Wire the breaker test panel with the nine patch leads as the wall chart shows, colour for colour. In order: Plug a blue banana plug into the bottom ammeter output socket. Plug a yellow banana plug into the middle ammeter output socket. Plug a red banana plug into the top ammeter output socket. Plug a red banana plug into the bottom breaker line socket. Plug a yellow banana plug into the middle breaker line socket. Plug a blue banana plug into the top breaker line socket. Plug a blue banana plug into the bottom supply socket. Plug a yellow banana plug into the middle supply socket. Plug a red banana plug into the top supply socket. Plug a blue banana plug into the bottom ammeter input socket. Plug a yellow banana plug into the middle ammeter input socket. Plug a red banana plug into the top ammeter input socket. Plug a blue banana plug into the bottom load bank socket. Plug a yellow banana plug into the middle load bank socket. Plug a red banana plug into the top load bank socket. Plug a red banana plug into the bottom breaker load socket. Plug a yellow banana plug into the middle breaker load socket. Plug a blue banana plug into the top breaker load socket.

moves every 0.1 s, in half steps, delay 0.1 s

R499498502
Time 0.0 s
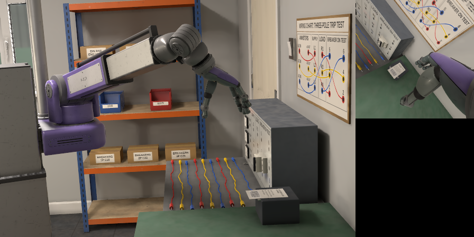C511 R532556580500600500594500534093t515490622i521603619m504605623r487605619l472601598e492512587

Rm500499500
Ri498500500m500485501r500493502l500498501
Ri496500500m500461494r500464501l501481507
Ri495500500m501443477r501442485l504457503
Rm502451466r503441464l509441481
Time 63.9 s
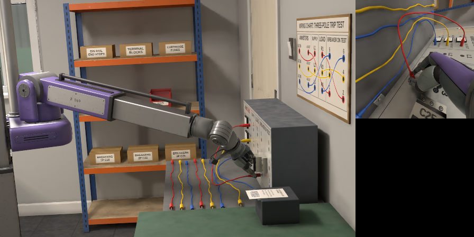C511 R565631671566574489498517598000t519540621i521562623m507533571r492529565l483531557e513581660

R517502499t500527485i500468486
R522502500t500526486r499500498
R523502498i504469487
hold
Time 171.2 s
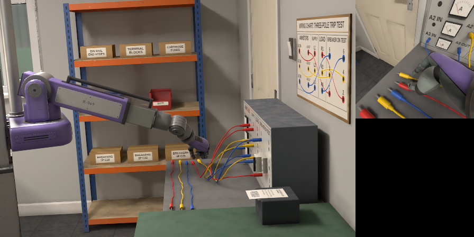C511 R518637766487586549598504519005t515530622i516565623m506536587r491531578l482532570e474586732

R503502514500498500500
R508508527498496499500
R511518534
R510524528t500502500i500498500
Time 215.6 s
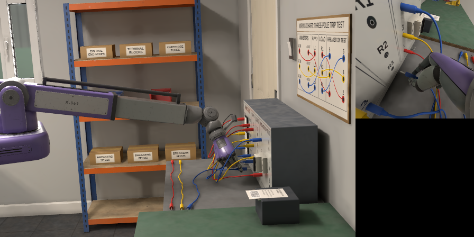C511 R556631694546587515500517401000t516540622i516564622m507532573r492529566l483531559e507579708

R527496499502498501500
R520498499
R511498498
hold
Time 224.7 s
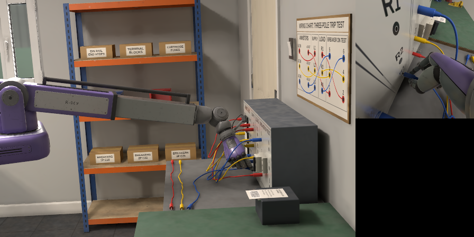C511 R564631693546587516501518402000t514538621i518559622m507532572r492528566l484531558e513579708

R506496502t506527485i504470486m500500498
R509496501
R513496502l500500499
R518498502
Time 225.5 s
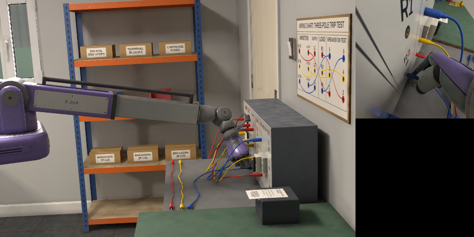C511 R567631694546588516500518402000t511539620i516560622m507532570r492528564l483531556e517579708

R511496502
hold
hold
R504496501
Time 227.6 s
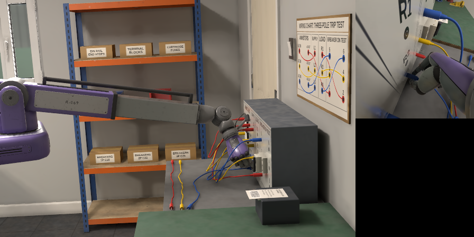C511 R567631694546587516501518402000t512536620i516563622m507532570r492528564l483531555e516579708

Rt502493501m500502511r499501506l500499508
Ri500503500m500501508r499503507l500500506
Rt502498501r500502506l500500506
Ri500499500m500501505r500501506l500502507
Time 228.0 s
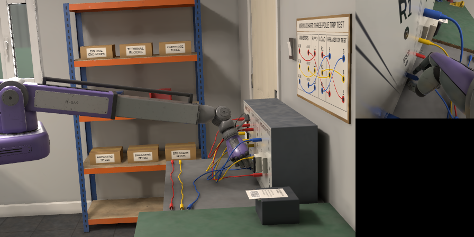C511 R567631694546587516501518402007t514528621i515568623m507533579r492530572l483531563e516579708

R493490500m500501505
R484476499
R464462500500494500500m500501503l500501502
R438456503500486500500m499502503
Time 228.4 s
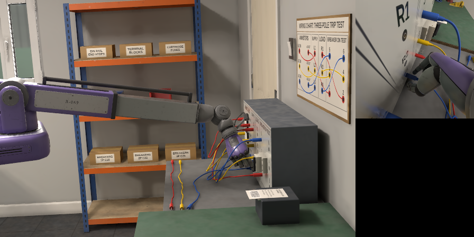C511 R565628694546587516501518402008t515527622i515568623m507534584r492531578l482532569e512576708

R415456506499476497500
R398462509498468496500l500500501
R390464511498462496500t500502500i500498500
R390466511499462497500t501507498i501492499m500500499r500500499l500499500
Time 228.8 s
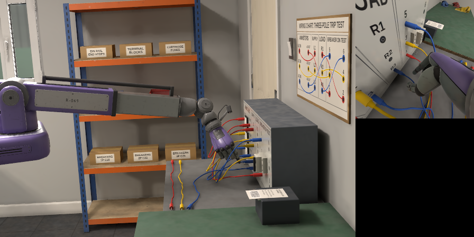C511 R546620696544587524520516403009t515528622i515568623m506536587r492531578l482532570e488569704

R390464511499462497500t500502500i500498500m501500500r500501500l500500501
R390464511499462497500t500504499i500496499
R391468519498460496500t500499501i500502500m500500501
R394474530498456496500
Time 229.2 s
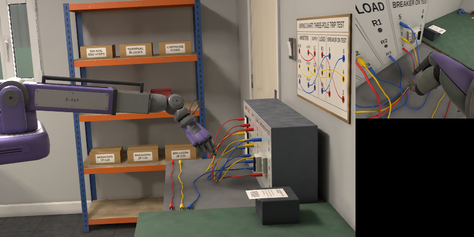C511 R523613699538586534546514412002t515532621i516562622m507536587r492532578l482532570e461563699

R414486551499452497500
R443496575499450497500t500499500
R467510593498452496500
R474520605498454496500
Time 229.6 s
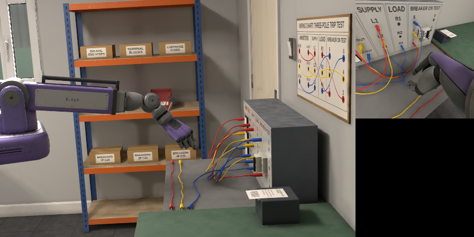C511 R507611711527586543573511432005t515531622i516565622m506536587r492532579l482532571e446563701

R468528606501456496500
R463534603502460497500
R463538600499462497500
R467540598499462497500
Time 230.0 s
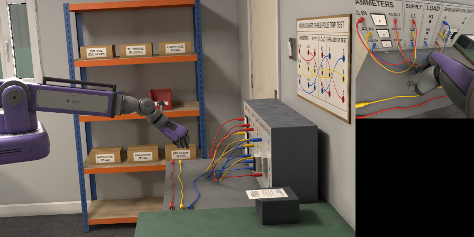C511 R501616731517586548588508454005t515530622i516565622m506536587r492532579l482532571e443567708

R473544595499460497500
R485548591501462498500
R496554586501466498500
R500558579499468497500
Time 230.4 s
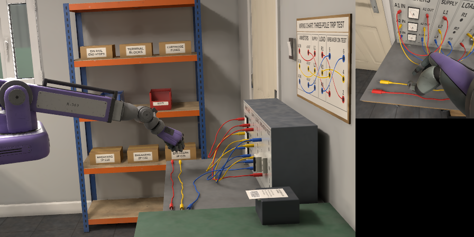C511 R494626753505586550598505482005t515530622i516565622m506536587r492532579l482532571e443578719

R500552565499472497500
R501540546500480500500
R501524527502488501500
R501512513502494501500
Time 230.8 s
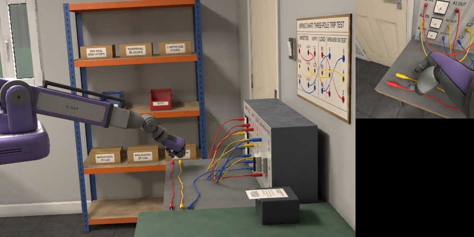C511 R494636765497587550600504499005t515530622i516565622m506536587r492532579l482532571e447585725

R502504504
R500500500500498500500
hold
hold
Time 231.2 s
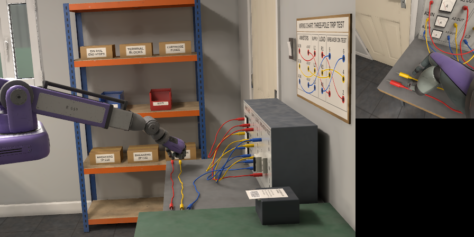C511 R494637766496587550600504502005t515530622i516565622m506536587r492532579l482532571e448586726

R501500498
hold
hold
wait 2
R507502512
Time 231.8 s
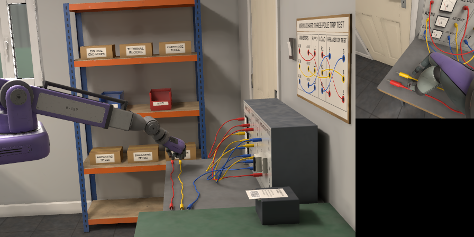C511 R494637766496587550600504502005t515530622i516565622m506536587r492532579l482532571e448586726

R512508525500502500500
R516518530
R513524523t500502500i499504501
R508526513i500501500
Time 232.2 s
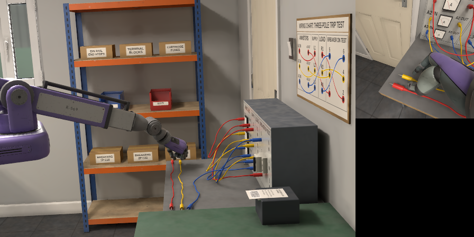C511 R497640771496587550600504501005t515530622i516565622m506536587r492532579l482532571e451589731

R502520504i500499500
R498510499i500497500
Ri500499500
Ri500498500
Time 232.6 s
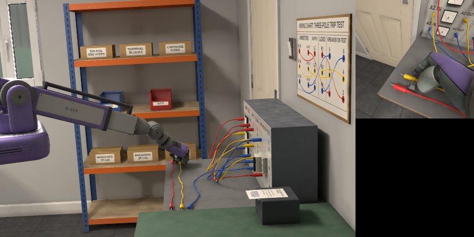C511 R497644772496587550600504501003t516532622i515565623m506536587r492532579l482532571e451592732

Rt499503500i500496499
Rt499504500i500495499
Rt499504500i500498500
Rt499504500i499503501
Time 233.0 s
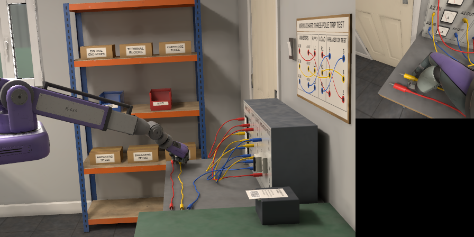C511 R497643772496587550600504501000t516535622i516561622m506536587r492532579l482532571e451592732

Rt499505500i500502501
Rt499505500i500497500
Rt499506499i501495499
Rt499502499i500499500
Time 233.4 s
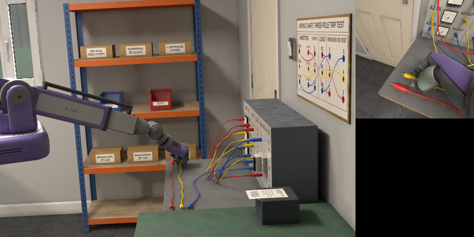C511 R497643772496587550600504501000t516537623i516562622m506536587r492532579l482532571e451592731

Rt500507497i501496499m500500498r500499498l501500499
Rt500510496i501493499m500498496r500499496l501499496
Rt500509497m500498496
Rt500507497m500498496r500499496l501499496
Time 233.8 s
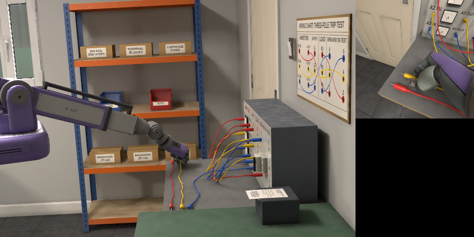C511 R497643772496587550600504501000t516539622i516561622m506535585r492531576l482532568e451592732

Rt500508497m501498496r500499496l501499496
Rt499506498i500496499m501498496r500499496
Rt499505498i500497499m500499496r500499496l501500498
R500498500r500500496
R500488500r500500498
